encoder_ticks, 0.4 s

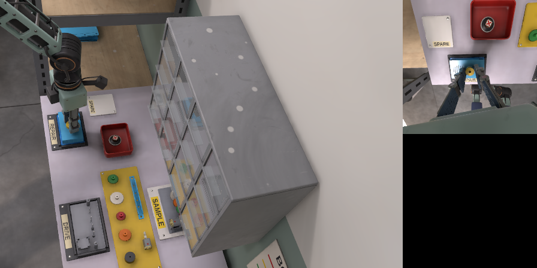R joints -53 47 -33 103 39 41 155, 467 238 56, 1 1 -100, 40 -92 -1, 26. Torso joints 332. Base. Camera 519 -436 1059, 26 52 -81, 97 -13 22
1441,2585,1670,3220,2486,2515,3816,26,332,0,0,2048

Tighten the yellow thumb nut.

1429,2594,1654,3215,2496,2525,3875,34,332,0,0,2048
